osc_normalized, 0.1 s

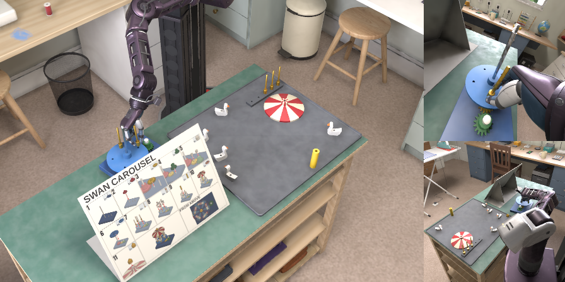R 82 -781 891, 33 -18 -93, -51 -86 -2, 3, tips 13 29 105, 13 51 105, 6 37 54, -8 35 48, -18 35 44. Base. Camera 770 -1786 2197, -26 62 -74, 92 39 0

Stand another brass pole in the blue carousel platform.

[0.000, -0.001, -0.009, 0.000, 0.006, 0.000, 1.00, 0.000, 0.000, 0.000, 0.000, 0.000, 0.000, 0.000, 0.000, 0.000, 0.000, 0.000, 0.000, 0.000, 0.000, 0.000, 0.000, 0.000, 0.000]
